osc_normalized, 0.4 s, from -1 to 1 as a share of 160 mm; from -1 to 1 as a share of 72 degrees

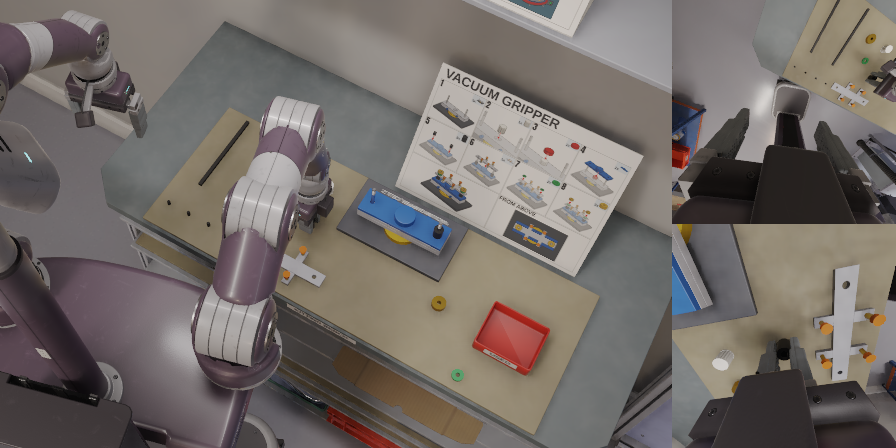R 463 -192 47, -1 0 -100, -97 25 1, 19. L 397 143 370, 0 0 -100, 0 -100 0, 94. Base. Camera -349 -407 1627, 46 9 -88, 25 -97 3

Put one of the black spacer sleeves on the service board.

[-0.001, 0.001, -0.116, 0.000, 0.000, 0.000, 0.69, -0.002, 0.000, 0.001, 0.000, 0.000, 0.000, -1.00, 0.000, 0.000, 0.000]
